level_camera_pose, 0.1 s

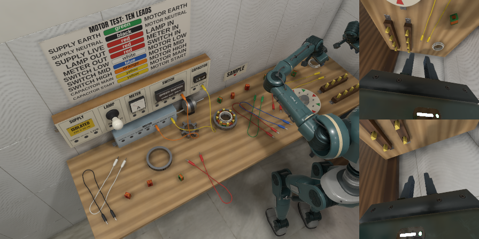R 945 1065 1182, 53 81 23, -41 1 91, 26. L 739 1082 1104, 52 82 24, -40 -2 92, 26. Base. Camera 1288, -1 83 56, 100 1 0
R736766546553581523459501591026 L685771526552582524460498592026 B500500500

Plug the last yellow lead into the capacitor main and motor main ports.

R736767547 L686773527
